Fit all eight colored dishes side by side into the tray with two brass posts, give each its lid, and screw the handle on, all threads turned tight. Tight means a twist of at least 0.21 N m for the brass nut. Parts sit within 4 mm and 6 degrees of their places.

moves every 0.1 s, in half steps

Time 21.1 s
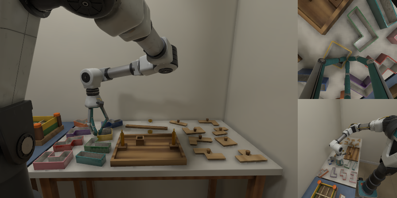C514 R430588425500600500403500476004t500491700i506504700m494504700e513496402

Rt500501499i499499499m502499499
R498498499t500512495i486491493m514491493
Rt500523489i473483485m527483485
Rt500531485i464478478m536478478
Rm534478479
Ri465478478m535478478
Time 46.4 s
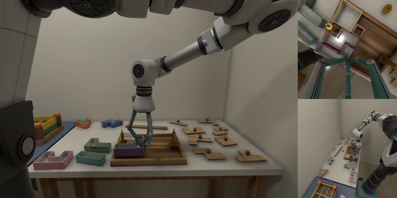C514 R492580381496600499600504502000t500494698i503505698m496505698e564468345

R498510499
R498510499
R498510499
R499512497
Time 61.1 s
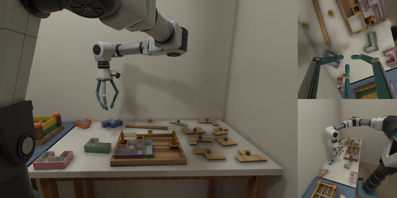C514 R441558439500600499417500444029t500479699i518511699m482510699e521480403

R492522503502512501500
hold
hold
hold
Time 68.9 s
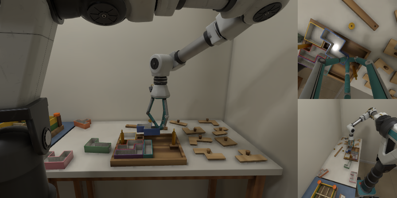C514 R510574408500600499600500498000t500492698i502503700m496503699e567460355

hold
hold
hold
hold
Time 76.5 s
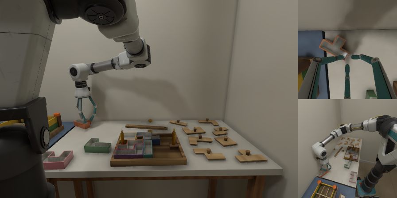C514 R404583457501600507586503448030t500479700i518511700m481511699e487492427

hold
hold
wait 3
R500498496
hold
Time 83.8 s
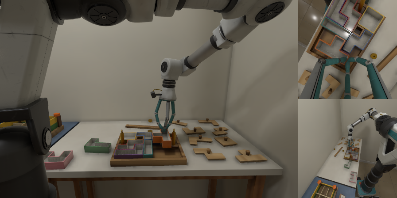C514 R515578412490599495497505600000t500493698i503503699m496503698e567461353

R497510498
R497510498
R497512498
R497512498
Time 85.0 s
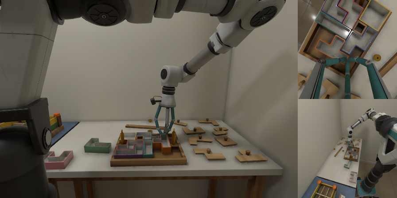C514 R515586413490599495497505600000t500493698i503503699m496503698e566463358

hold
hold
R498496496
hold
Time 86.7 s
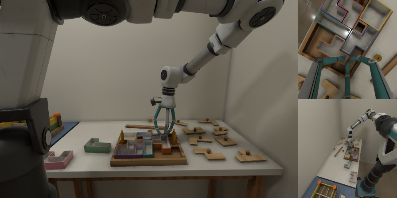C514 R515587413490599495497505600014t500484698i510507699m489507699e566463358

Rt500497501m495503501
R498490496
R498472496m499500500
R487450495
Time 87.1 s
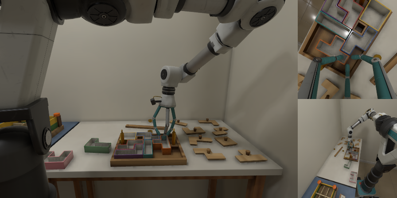C514 R515585413490599495497505600030t500479700i518511699m482511700e566462357

R463430488501502498500
R434422483
R405426476502504497500
R387434473500504496500
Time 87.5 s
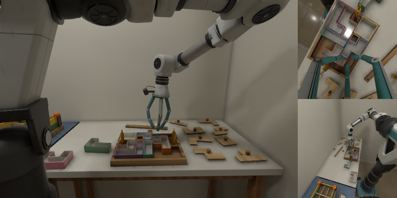C514 R505572410491600496499504600030t500479700i518511699m482511699e567461356

R377442469501506494500
R374446470
R371450468502506497500
R370458466502506497500
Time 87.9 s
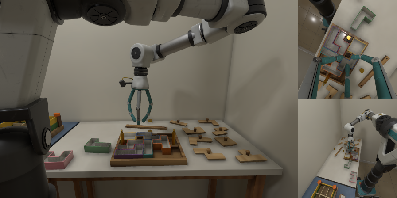C514 R483563405494600497502503600030t500479700i518511699m482511699e563465369

R367474466501506494500e439538628
R367498466501506494500
R375528468503506495500
R384552469502506497500
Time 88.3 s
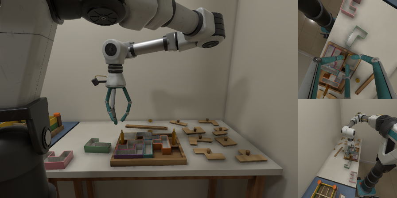C514 R460562400498600499506501600030t500479700i518511699m482511699e548474395

R393566469
R400570473501504498500e394562582
R413572476501504498500
R431566479
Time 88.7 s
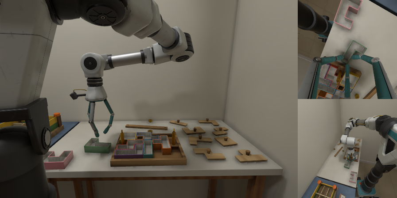C514 R442574396500600499508501600030t500479700i518511699m482511699e527486412

R460554486503502499500
R483538493
R496520495
R499508497
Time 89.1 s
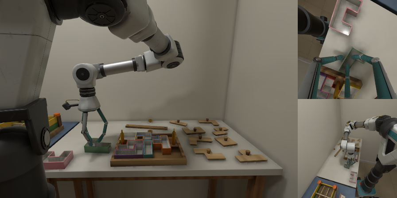C514 R437583394500600500509500600030t500479700i518511699m482511699e521492415

hold
hold
hold
R499512497t500505500i497498500m504498500
R499526497i496498500
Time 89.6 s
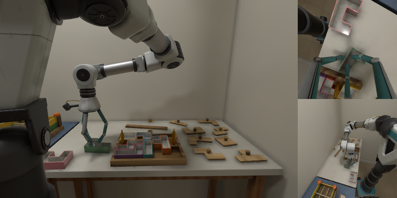C514 R437583394500600500509500600027t500480700i518511699m483510699e521492414

R499532497t500506500i496498500m504498500
R499526497t500505500i496498500m504497500
Rt500505500i496498500m504497500
R499506497500500500500t500506500i496497500m504497500
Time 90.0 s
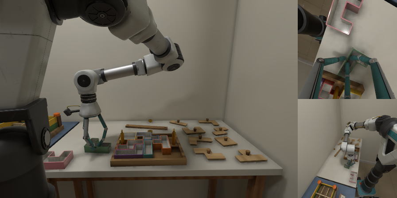C514 R437589394500600500509500600014t500488700i512508699m488507699e520494414

Rt500505500i496497500m504498500
Rt500506500i496498500m504498500
Rt500500499i496498500m504498500
R498498499i496497500m499500500
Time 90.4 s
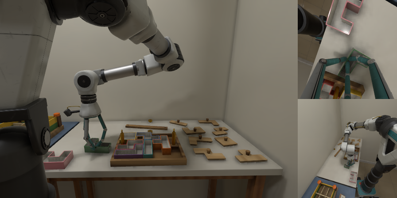C514 R437589394500600500509500600006t500492700i508506700m492506700e520494414

Ri496496500
Ri496497500
Rt500506498i493495497m509495497
Rt500518493i480487489m524486489
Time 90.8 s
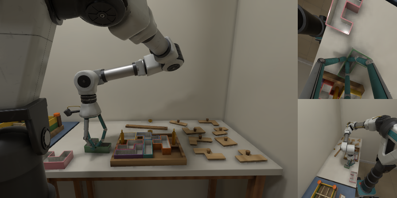C514 R437589394500600500509500600003t500490699i504504700m493504699e520494414

Rt500529487i468480480m534480481
R498494496t500530485i465479477m535479478
R499478497t500529486i465479477m535479478
R501456498500504500500t500528487
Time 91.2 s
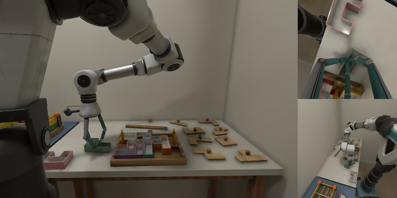C514 R437588394500600500509500600000t500493698i503503699m496503698e520494414

R511434501500514500500t500528487
R519418504500524500500i465478477
R528408507500530500500
R530404508500534500500
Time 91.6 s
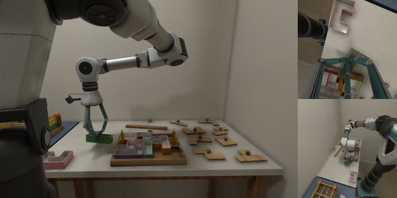C514 R439577395500600500519500598000t500494697i503504699m496504698e526488413

R532406509500534500500
R534410510501538498500
R549426514501556498500
R569446521499576497500e583452434
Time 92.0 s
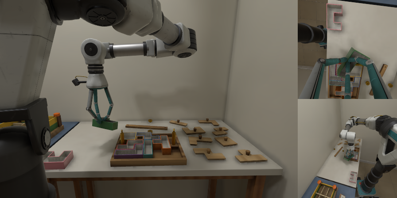C514 R446560397500600500541500591000t500494697i503504699m496504698e534480408

R586466526500596500500e599456407
R596480529500606500500e597456394
R600490531500610500500
R601498532501610498500
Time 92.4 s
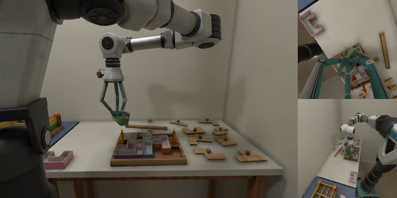C514 R464555403499600500589501545000t500494697i503504699m496504698e551472391

R601508532501610498500
R600518531501612498500
R600524531501612498500
R600526531501612498500
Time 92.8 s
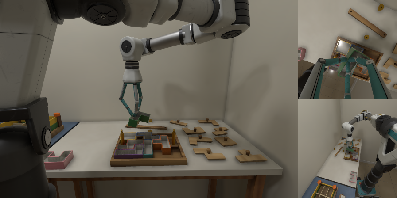C514 R483558409500600500597500477000t500494697i503504699m496504698e561466373

R601528532501610498500
R601532532501610498500
R601536532501612498500e518482444
R599540533501610498500e514490455
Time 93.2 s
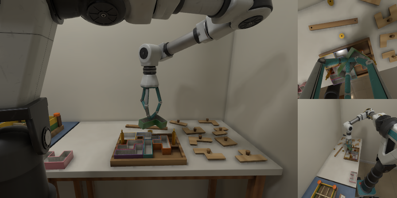C514 R499563415500600500566500425000t500494697i503504699m496504698e565462362

R593546530501604498500
R582548526503590499500
R554546514503560499500
R526536508501532498500
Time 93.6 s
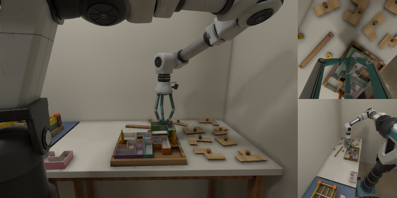C514 R517573421500600500506500400000t500494697i503504699m496504698e566461358

R504522500
R498508499500502500500
hold
hold
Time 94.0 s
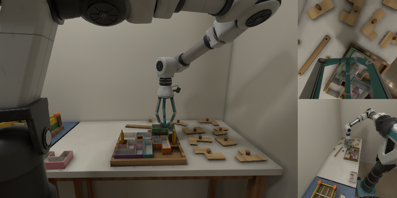C514 R518576421500600500501500400000t500494697i503504699m496504698e566462359

hold
hold
R498500499494500499500
R497502501488498500500
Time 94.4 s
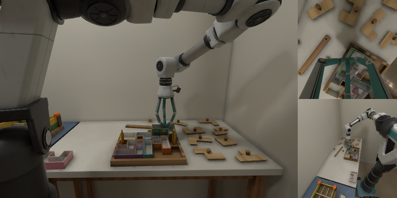C514 R518576421500600499502499400000t500494697i503504699m496504698e566462360

R498506503481498501500
R497510505477498501500
R498510503478498502500
R496506502483498502500
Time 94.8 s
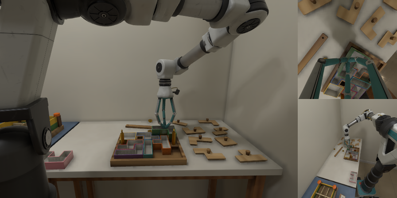C514 R518578421500599488503488401000t500494697i503504699m496504698e564465367

R498502499488498500500
R499502497
R498504496
R498506496
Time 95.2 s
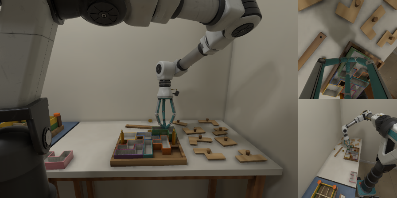C514 R518580421500598481504481402000t500494697i503504699m496504698e563467370

R498508499
R498508499
R498510499
R498510496
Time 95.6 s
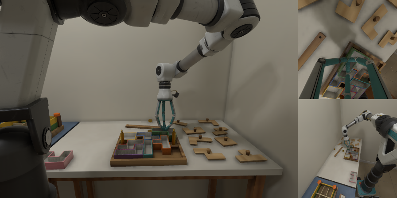C514 R518582422500598481504481402000t500494697i503504699m496504698e562467371

R499510497
R500510496
R499496497
hold
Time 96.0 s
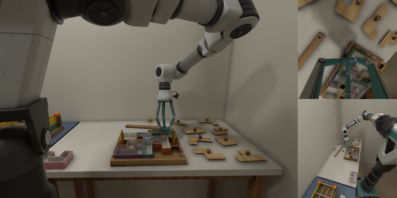C514 R518583421500598481504481402000t500495697i503504699m496504698e562468371

hold
hold
R498496496
hold
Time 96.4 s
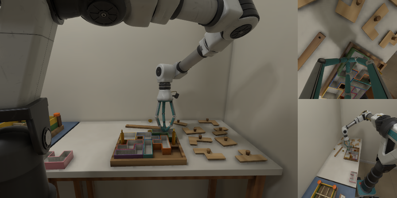C514 R518583421500598481504481402000t500494697i503504699m496504698e562467371

R498494496
R499488497
R499480497
R499472497
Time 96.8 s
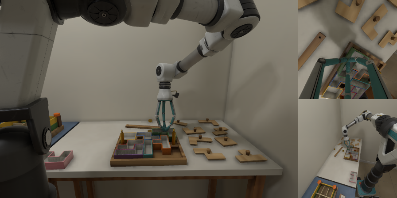C514 R518582421500598481504481402000t500494697i503504699m496504698e562467370

R498466496
R498464496
R498466496
R497472498
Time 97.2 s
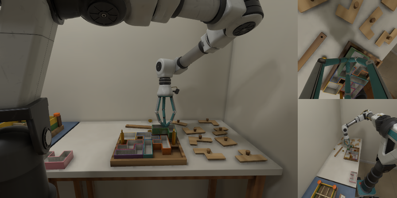C514 R518576421500598481504481402000t500494697i503504699m496504698e563466368

R498480499
R499488497
hold
hold
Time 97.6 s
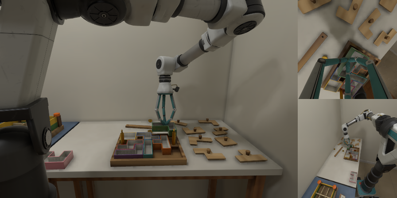C514 R518574421500598481504481402000t500494697i503504699m496504698e563465368

hold
R498498499498500499500
R499502502494500499500
R500506504491500500500
R500506504491500500500
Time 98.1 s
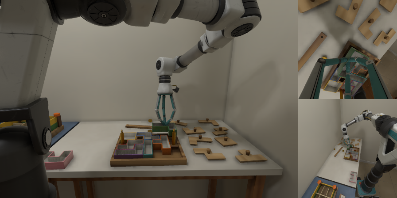C514 R518575422500597478504478403000t500494697i503504699m496504698e563466370

R499506502493500501500
R498504499
R499504497
R498506496
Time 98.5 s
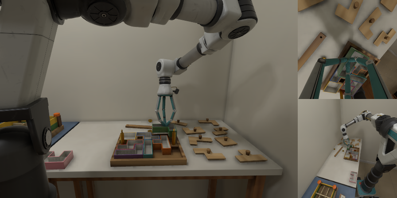C514 R518576422499597475504475403000t500494697i503504699m496504698e562467372

R498508496
R498508496
R498510499
R498510496
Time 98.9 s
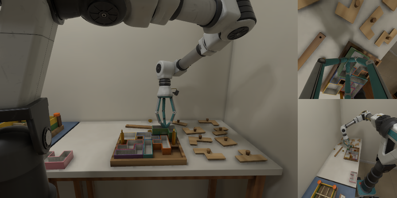C514 R518578422500597475504475403000t500494697i503504699m496504698e561468372

R496510495
R497508494
R497508494
R498510496
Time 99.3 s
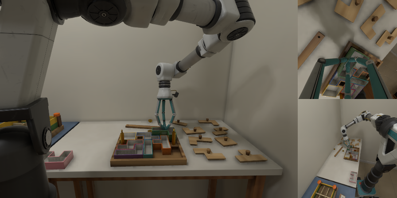C514 R518581421500597475504475403000t500494697i503504699m496504698e561468373

R498510499
R498510499
R499510497
R498510496
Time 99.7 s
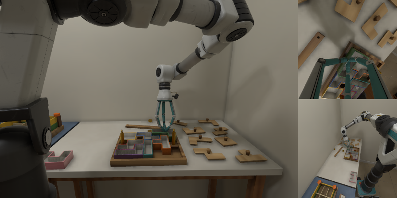C514 R518583422500597475504475403000t500495697i503504699m496505698e561469374

R499496497
hold
hold
R498496496
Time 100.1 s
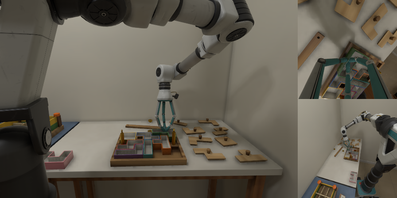C514 R518583422500597475504475403000t500495697i503504699m496505698e561469374

hold
hold
R498490496
R498482496
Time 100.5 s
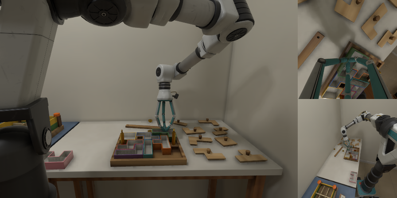C514 R518583422500597475504475403000t500495697i503504699m496505698e561469374

R499472497
R499466497
R498466499
R497468498
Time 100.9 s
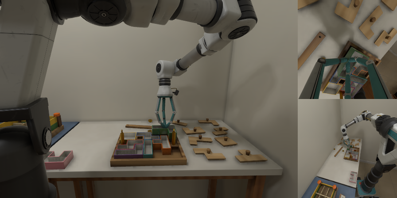C514 R518577422500597475504475403000t500495697i503504699m496505698e562468372

R497474498
R497478498
R499486497
hold
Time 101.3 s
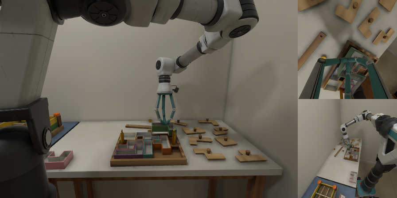C514 R518574422500597475504475403000t500495697i503504699m496505698e562467371

hold
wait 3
R499502497498500499500
R498506499497500498500
R498510499495500497500
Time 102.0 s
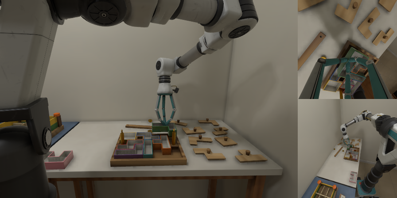C514 R518575422500597474504474403000t500495697i503504699m496505698e562467372

R497510501495500497500
R498510499
R499510497
R499510497
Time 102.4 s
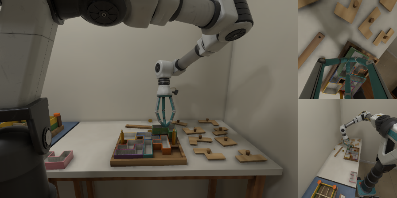C514 R518577422501596472503472404000t500495697i503504699m496504698e561469374

R498510496
R497510498
R497510498
R498510496
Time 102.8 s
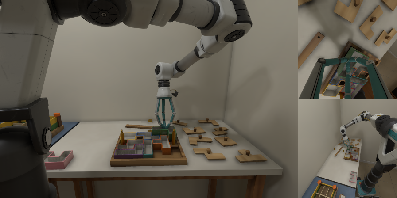C514 R518580422501596472503472404000t500495697i503504699m496504698e560470375

R497508494
R497508494
R497510494
R498510496
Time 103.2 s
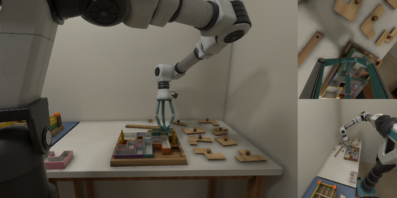C514 R518582421501596472503472404000t500495697i503504699m496504698e560470376

R499510497
R498510499
R499510497
R499510497
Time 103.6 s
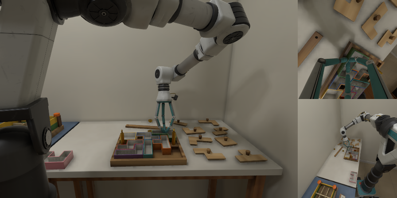C514 R518584421501596472503472404000t500495697i503504699m496505698e559471376

R499510497
R498510496
R498508496
hold
